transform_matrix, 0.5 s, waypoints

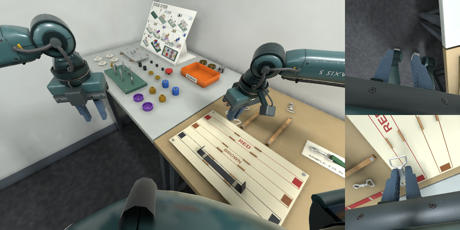R 418 -271 85, 14 2 -99, -21 98 -1, 11. L 434 153 142, 0 0 -100, 0 -100 0, 32. Base. Camera 109 -13 442, 69 -12 -71, -16 -99 0
right matrix: -0.968 -0.209 0.142 0.418 -0.208 0.978 0.023 -0.271 -0.143 -0.007 -0.990 0.085; gripper: 0.011
left matrix: 1.000 0.001 0.001 0.434 0.001 -1.000 0.000 0.153 0.001 0.000 -1.000 0.142; gripper: 0.032
base: 0.000 0.000 0.000

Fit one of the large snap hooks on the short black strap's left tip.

right matrix: -0.855 -0.504 0.125 0.349 -0.498 0.864 0.073 -0.143 -0.145 0.000 -0.989 0.070; gripper: 0.000
left matrix: 1.000 0.001 0.002 0.434 0.001 -1.000 0.000 0.153 0.002 0.000 -1.000 0.142
